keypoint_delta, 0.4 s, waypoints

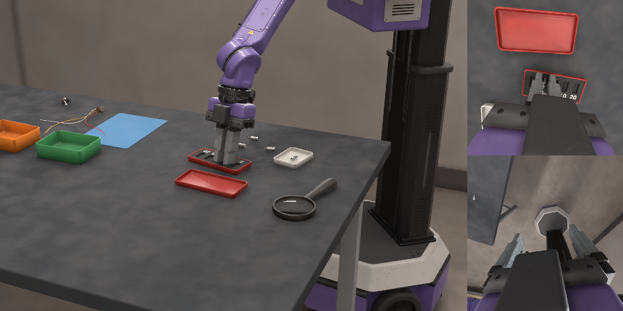R 53 319 1870, 0 100 0, -25 0 97, 94. L -21 601 1358, -15 97 -21, -81 0 58, 14. Camera 628, 0 40 92, 100 0 0

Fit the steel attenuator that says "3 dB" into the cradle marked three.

R500500500 L500490501500500499501500500
